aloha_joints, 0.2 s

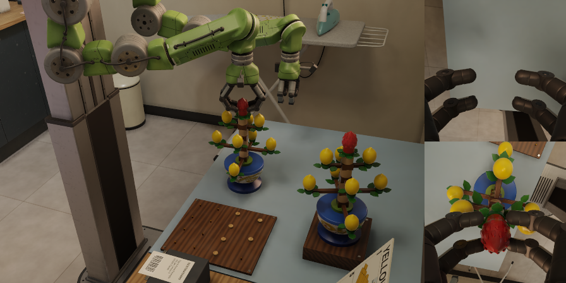R joints -27 -14 92 29 128 138 -43, 469 -3 268, -1 0 -100, -95 -30 1, 23, tips 18 -20 131, 18 20 130, -18 20 130, -18 -19 131. L joints 11 -5 67 38 137 123 -139, 532 287 171, 0 0 -100, 8 -100 0, 42, tips 18 29 131, 18 -29 131, -18 -29 131, -18 29 131. Torso joints 837. Base. Camera 887 -1132 899, -36 77 -52, 92 39 -5
[0.196, -0.086, 1.164, 0.660, 2.393, 2.155, -2.432, 0.33, 0.018, 0.029, 0.131, 0.018, -0.029, 0.131, -0.018, -0.029, 0.131, -0.018, 0.029, 0.131, -0.465, -0.238, 1.613, 0.504, 2.225, 2.408, -0.757, 0.18, 0.018, -0.020, 0.131, 0.018, 0.020, 0.130, -0.018, 0.020, 0.130, -0.018, -0.019, 0.131, 0.837, 0.000, 0.000, 0.000]

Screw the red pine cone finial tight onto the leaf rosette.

[0.196, -0.085, 1.163, 0.660, 2.393, 2.155, -2.432, 0.33, 0.018, 0.028, 0.131, 0.018, -0.029, 0.131, -0.018, -0.029, 0.131, -0.018, 0.029, 0.131, -0.467, -0.244, 1.675, 0.417, 2.263, 2.351, -1.178, 0.11, 0.018, -0.015, 0.131, 0.018, 0.015, 0.131, -0.018, 0.015, 0.130, -0.018, -0.014, 0.131, 0.837, 0.000, 0.000, 0.000]
